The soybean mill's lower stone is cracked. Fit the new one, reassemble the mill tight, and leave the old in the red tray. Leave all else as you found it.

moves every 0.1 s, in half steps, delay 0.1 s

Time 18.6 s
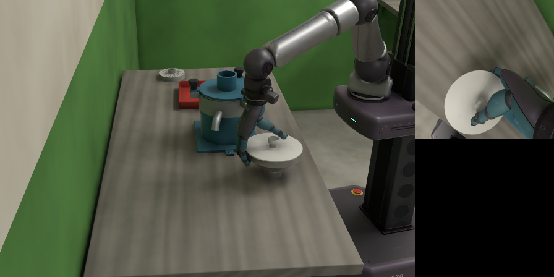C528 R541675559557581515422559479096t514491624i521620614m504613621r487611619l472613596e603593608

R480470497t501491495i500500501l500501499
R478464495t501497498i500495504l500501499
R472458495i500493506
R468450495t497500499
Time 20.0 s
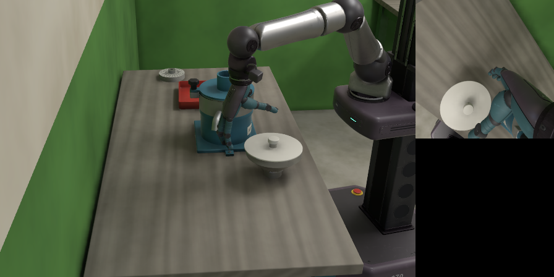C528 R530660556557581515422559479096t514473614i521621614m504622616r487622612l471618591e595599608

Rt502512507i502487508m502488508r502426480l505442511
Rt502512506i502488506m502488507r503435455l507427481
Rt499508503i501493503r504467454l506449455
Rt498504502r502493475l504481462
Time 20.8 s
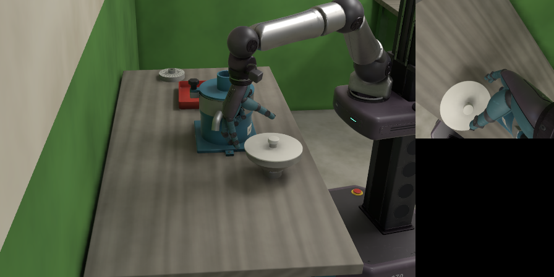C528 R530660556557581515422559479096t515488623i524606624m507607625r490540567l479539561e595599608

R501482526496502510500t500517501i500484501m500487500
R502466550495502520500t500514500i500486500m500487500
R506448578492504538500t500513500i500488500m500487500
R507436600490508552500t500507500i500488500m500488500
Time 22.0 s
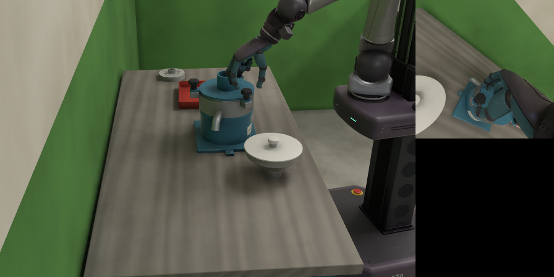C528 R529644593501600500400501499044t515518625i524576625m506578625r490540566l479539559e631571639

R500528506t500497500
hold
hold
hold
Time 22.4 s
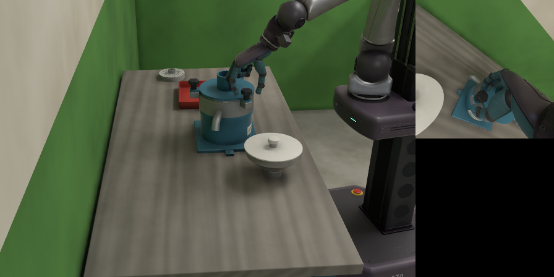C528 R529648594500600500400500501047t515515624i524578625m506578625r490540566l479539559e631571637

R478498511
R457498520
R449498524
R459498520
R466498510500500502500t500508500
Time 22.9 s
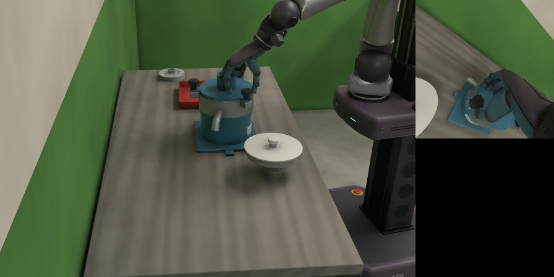C528 R523648596500600500400500501054t515508625i524578625m507578625r490540566l479539559e628572635

R470500497t501513500
R475498485t504514500
R485498477t508514500
R495498470t511511500
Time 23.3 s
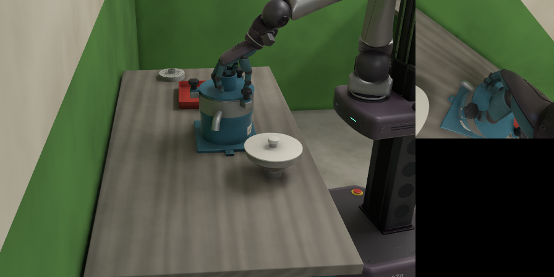C528 R518648597500600500400500501051t507512624i524578625m507578625r490540566l479539559e625573632

R507500468t512506500
R517500471t511500500
R525500481t508494501
R530500495t504491501
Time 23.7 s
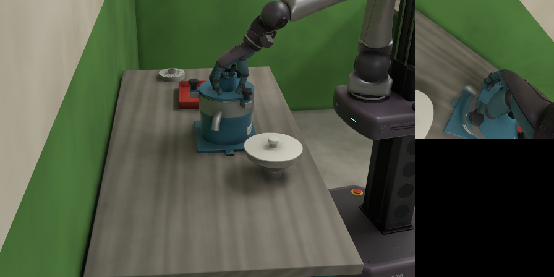C528 R517648592500600500400500501035t518527623i524578625m507578625r490540566l479539559e624574629

R530500505t500489501
R527500517t496488501
R521500525t494487501
R509500532t493489501
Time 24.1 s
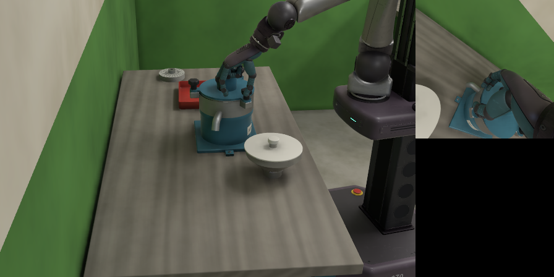C528 R522648591499600500400499501042t525521623i524578625m507578625r490540566l479539559e627573631

R500500536t492491501
R487500533t490497501
R479500525t489504500
R474498511t488510500
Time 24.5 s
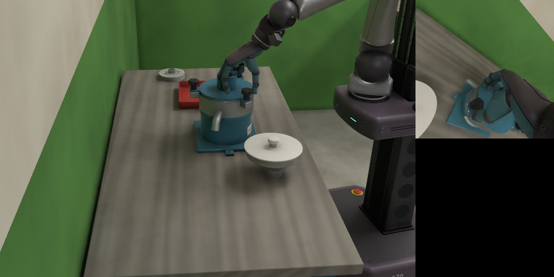C528 R522648596500600500400500501060t523503624i524578625m507578625r490540566l479539559e628572634

R472498501t490515500
R477498487t495517500
R485498479t502516500
R495498472t506512500
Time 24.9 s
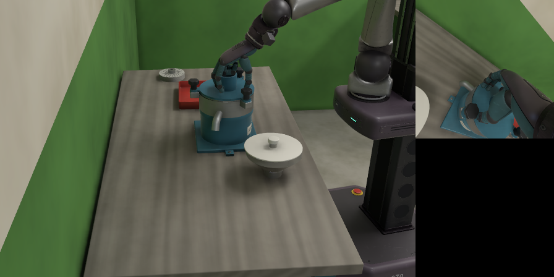C528 R518648597500600500400500501052t505511624i524578625m506578625r490540566l479539559e625573632

R505498470t508508500
R517500473t509503500
R525500479t510497501
R530500493t510491502
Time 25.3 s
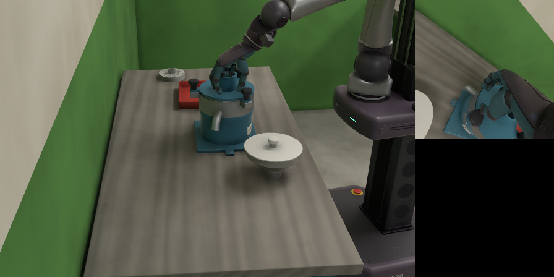C528 R517647593500600500400500501035t508528622i524578625m507578625r490540566l479539559e624574630

R532502501t509486503
R531502515t505481503
R525504525t500478503
R514504533t494478502
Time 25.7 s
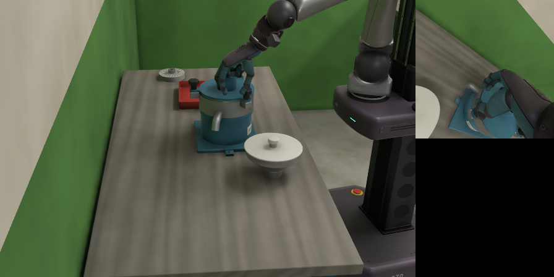C528 R521647591499600500400499501034t525529623i524578625m507578625r490540566l479539559e627573632

R502502536t493482500
R489500533t491491500
R481498523t491499500
R474498509t490506500
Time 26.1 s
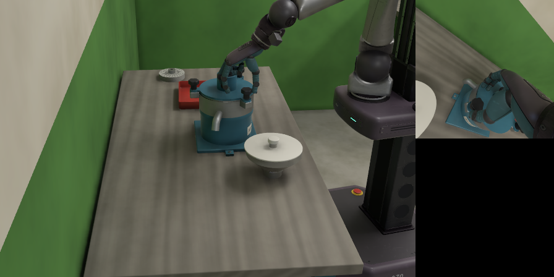C528 R522648596500600500400500501061t522502624i524578625m506578625r490540566l479539559e628572634

R474498499t490511500
R475498487t494515500
R483498479t500517500
R493498472t506517500
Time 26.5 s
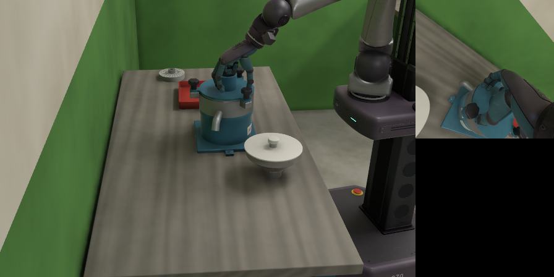C528 R518647597500600500400500501060t506503623i524578625m506578625r490540566l479539559e625573632

R505498468t511514500
R517498471t512509501
R525498475t512502501
R532500489t512494502
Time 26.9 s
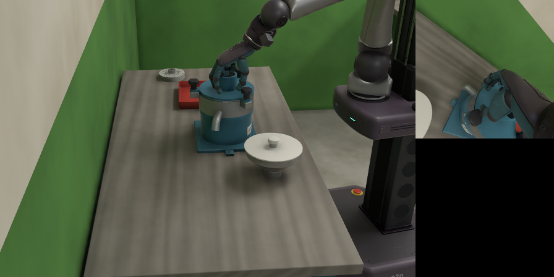C528 R517647593500600500400500500036t508527622i524578625m507578625r490540566l479539559e624574630

R532502501t509488502
R529502515t505484503
R523502523t500481503
R517504523t495480503
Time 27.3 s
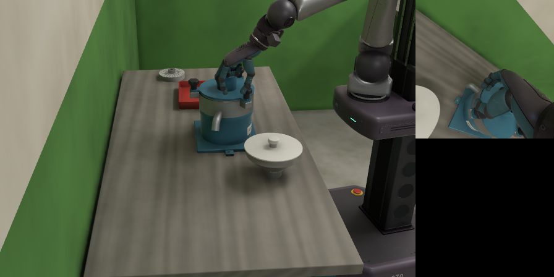C528 R521647591499600500400499501034t525529622i524578625m507578625r490540566l479539559e627573632

Rt494483501
Rt491488500
Rt491496500
Rt490501500
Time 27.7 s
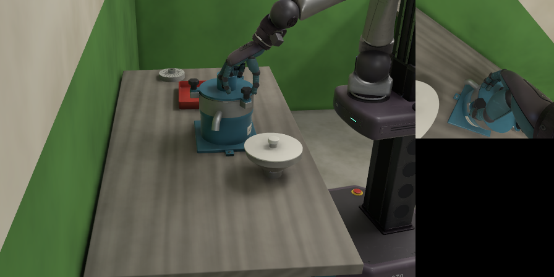C528 R523647594500600500400500501056t523506625i524578625m506578625r490540566l479539559e628572634

Rt491505500
Rt493507500
Rt496508500
Rt498509499
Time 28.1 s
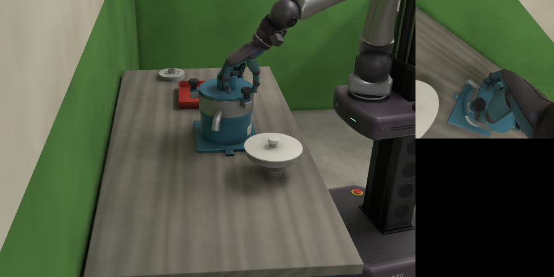C528 R524647594500600500400500501056t512507625i524578625m507578625r490540566l479539559e628572634

Rt499510499
Rt500511499
Rt500512499
R494496508t501513499
R491496518t501514499
R485496523t502515499
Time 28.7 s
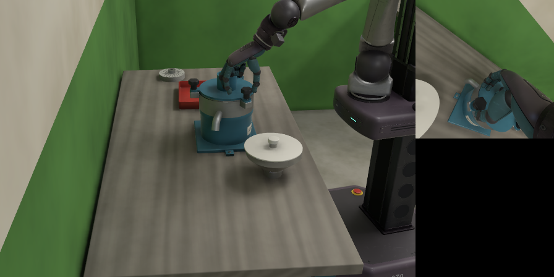C528 R524647594500600500400500501054t513509624i524578625m507578625r490540566l479539559e628572634

R477496523t502517499
R471496513t503518499
R468496501t505518499e483510477
R473496487t507514499
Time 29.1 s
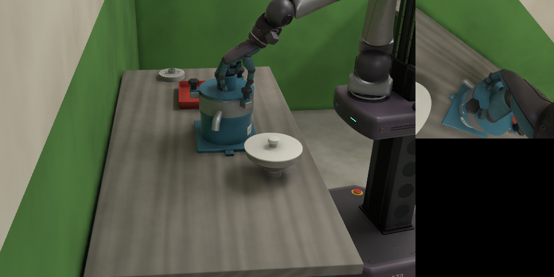C528 R520647598500600500400500501045t509518624i524578625m507578625r490540566l479539559e627572634

R481498479t508508499
R493498474t506500500
R503498476t502493501
R513498477t498489501
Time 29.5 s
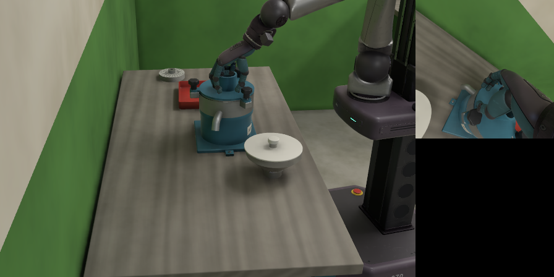C528 R517647594500600500400500501035t518528623i524578625m507578625r490540566l479539559e624574630

R521498485t498488501
R528500493t498486502
R532500505t497483502
R531502517t495481502
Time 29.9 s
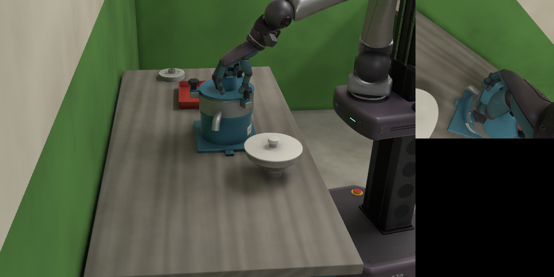C528 R520646591499600500400499501036t520527623i524578625m507578625r490540566l479539559e626574629

R523502529t492480501
R512502536t489485500
R498500536t489493499
R487498531t493501499
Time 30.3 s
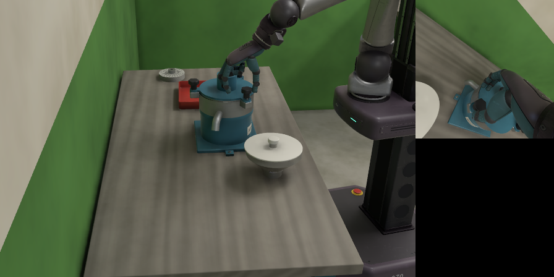C528 R523647594500600500400500501058t514504625i524578625m507578625r490540566l479539559e629572633

R479498519t497504499
R476498509t502509500
R476498497t504510501
R472498493t506512501
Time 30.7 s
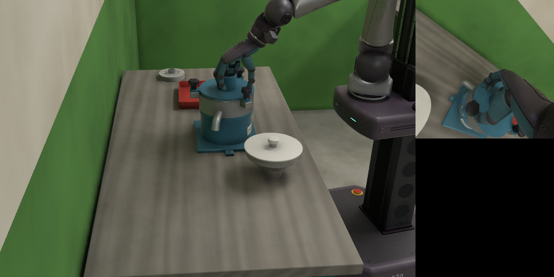C528 R520647597500600500400500501057t508506623i524578625m507578625r490540566l479539559e627573633

R462498496t508513501
R472500507t511512500
R503500528t510508500
R540498536t502500500
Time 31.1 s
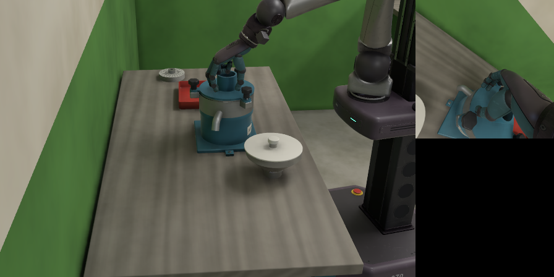C528 R514647597500600500400500501044t516519624i524578625m507578625r490540566l479539559e623574630

R565496521t498496500
R570498491
R562498461
R544498454500524498500
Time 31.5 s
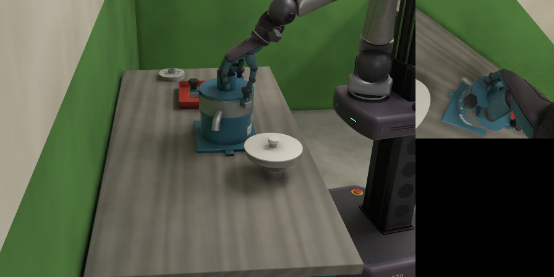C528 R524647599499600500400499501046t515517624i524578625m506578625r490540566l479539559e629571637

R525498469500568498500e516526419
R509498488500582500500
R504496496502560502500t500499500
hold
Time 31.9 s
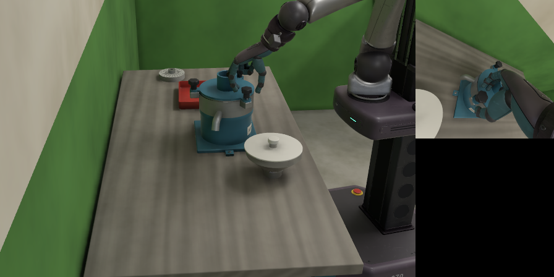C528 R529647594500600500406500534047t515516624i524578625m506578625r490540566l479539559e633574628

R500498504500508500500
hold
hold
Rt500505500i500495500m500495500
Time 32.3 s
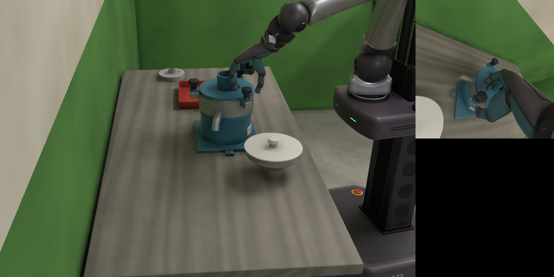C528 R528646594500600500409500540047t515515624i524578625m507578625r490540566l479539559e633576624

R502498502
Ri500495500m500495500
Rt500504500i500495500m500495500
Ri500496500m500495500
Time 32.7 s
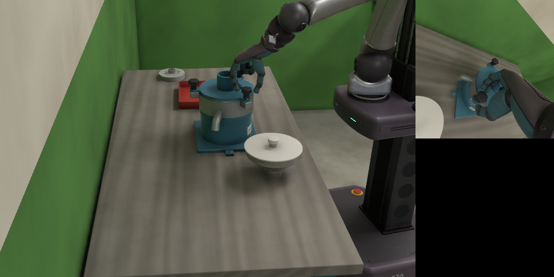C528 R528646594500600500408500540037t515520624i524572625m506572625r490540566l479539559e633576624

Rt500503500i500496500m500495500
Rt500504500i500496500m500495500
Ri500496500m500495500
Rt500504500i500501500m500501500
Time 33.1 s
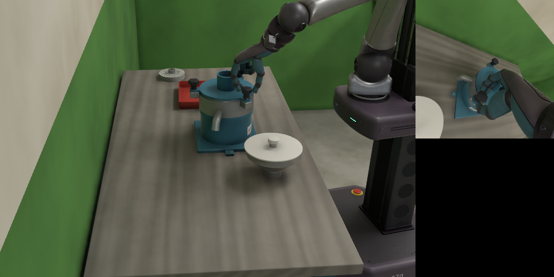C528 R528646594500600500408500540028t515524624i524567625m507567625r490540566l479539559e633576624

Rt499504500i500501500
Rt500503499i500497499m500496499
Rt501510497i499492498m499491497r500501498l500501498
Rt502518495i499488497m499487496r500500497l500500497
Rt502519494r500500497l501500497
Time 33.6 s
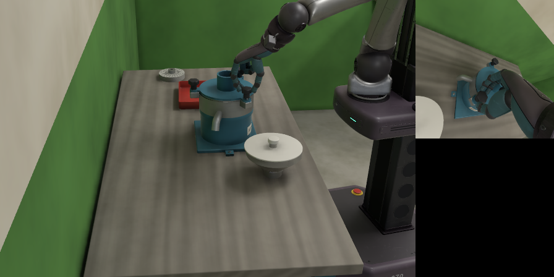C528 R528646594500600500408500540024t515527624i524566625m506566625r490541565l479539558e633576624

R502498502500492500500r500500497l501500497
R502498502500454500500t501513497i498493499m500492497r500500497
R502498502500414500500r500500497l500500498
R502500502498394500500r500500497l500500498
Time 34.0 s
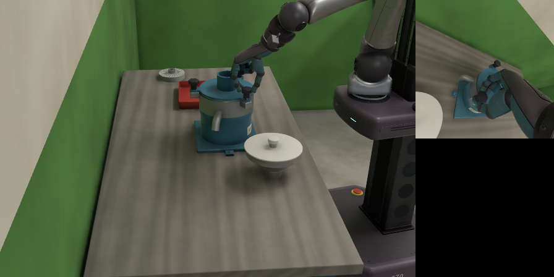C528 R528646594500600501404500527024t516527624i524566625m506565625r490540561l479539555e633575627

R502500502498398500500t501514497i499492498m500491497l500500498
R504498502500404500500t500516495i499491497r500501498l500501498
R504498502500408500500t500519494i499490497m500490496
R504498502500410500500m500489496r499501498l500501499
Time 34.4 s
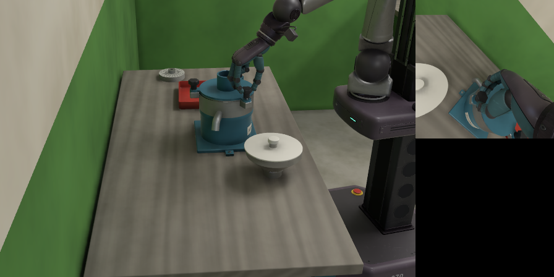C528 R528646594501600501406501467023t516527624i524566625m506565625r491541558l479540552e630570643

R502498504498410500500l500501499
R502498502498406500500r499501499
R502498502498400500500
R502498502498392500500
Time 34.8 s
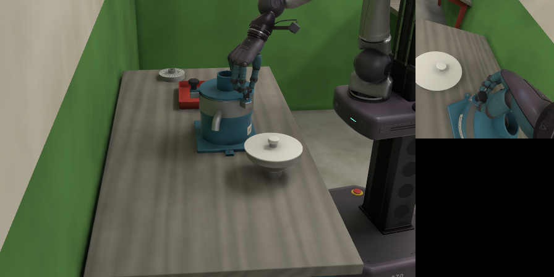C528 R528646594500600501436501423023t516528624i524566625m506565625r490542556l478541551e624570647

R502498502498380498500r500502499l500501500e409528472
R502498502498370498500t501517495
R502498502498364498500t500512497i499493498m500492497
R500498502498364498500t501515496i499492498m500491497
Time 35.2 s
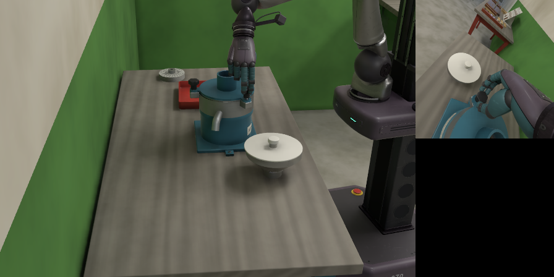C528 R529646594500600501503501400023t515527624i524565625m506565625r490543556l478542551e610574643

R500498504498364498500t501518495i498491497m500490496
R502498504498380498500t501520494
R502498504500422498500i498491497m500490496
hold
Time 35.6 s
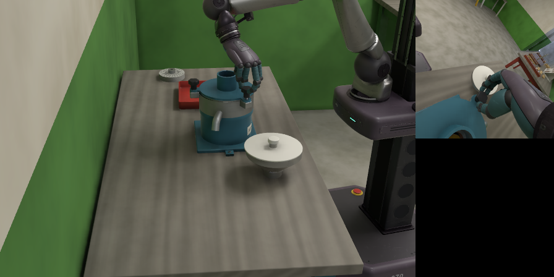C528 R528646594500600500571500430023t515527624i523565625m506565625r490543556l478542551e591584638

Rt501518495
R502498502500498500500t501514496i499494498m500493497
hold
hold
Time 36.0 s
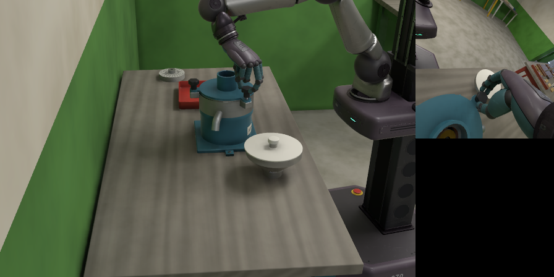C528 R528646594500600500577500437024t515526624i523565625m506565625r490543556l478542551e587586637

R502482502
R502464506500502500500e504498496
R503446520500508500500
R506440540500518500500
